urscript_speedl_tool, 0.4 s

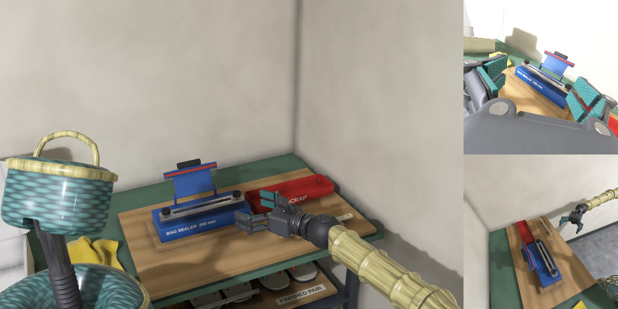R 22 748 1104, -80 7 59, 59 -3 80, 112. Camera 1777, -2 47 89, 100 3 0

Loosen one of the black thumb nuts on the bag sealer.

speedl(in_tool([0.004, 0.005, 0.005, -0.10, 0.00, 0.12]), a=5)
rq_move(0)
